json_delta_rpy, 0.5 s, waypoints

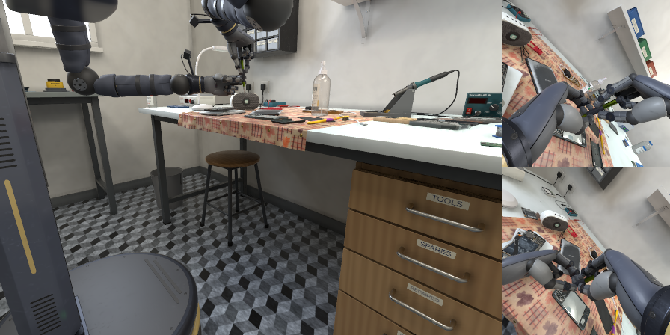R 535 6 927, 25 1 -97, 91 34 24, 6, tips 15 33 125, 24 53 126, 6 55 126, -10 40 66, -22 39 59. L 537 15 892, 29 -96 0, -96 -29 0, 7, tips 16 -36 123, 23 -58 125, 6 -58 125, -10 -43 56, -22 -42 51. Base. Camera -69 -724 856, 63 72 -29, 75 -66 0

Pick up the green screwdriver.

{"right": {"position": {"x": -0.1, "y": -0.1, "z": -0.2}, "grip": 0.00, "thumb": {"thumb_x": 1.2, "thumb_y": 8.6, "thumb_z": -3.1}, "index": {"index_x": -1.0, "index_y": -3.0, "index_z": -2.0}, "middle": {"middle_x": 0.0, "middle_y": -4.0, "middle_z": -3.0}, "ring": {"ring_x": 0.0, "ring_y": -0.1, "ring_z": -5.4}, "little": {"little_x": 1.7, "little_y": 0.1, "little_z": -4.4}}, "left": {"position": {"x": 0.3, "y": 0.1, "z": 0.2}, "grip": 0.00, "thumb": {"thumb_x": 1.5, "thumb_y": -7.9, "thumb_z": -2.6}, "index": {"index_x": -0.8, "index_y": 4.6, "index_z": -1.6}, "middle": {"middle_x": -0.3, "middle_y": 3.1, "middle_z": -1.8}, "ring": {"ring_x": -0.3, "ring_y": 0.6, "ring_z": 0.2}, "little": {"little_x": 0.4, "little_y": 0.0, "little_z": 0.0}}, "base": {"forward": -0.2, "left": 0.0, "turn_left": 0.0}}
